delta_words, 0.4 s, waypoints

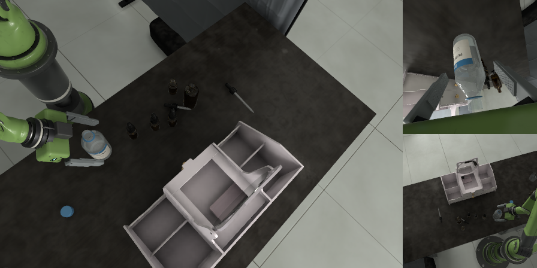R -205 679 215, 60 79 15, -24 0 97, 102. Camera 766, 10 93 34, 99 -11 0

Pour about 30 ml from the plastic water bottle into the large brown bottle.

R right 2 down 4 tipaway 0 close 25
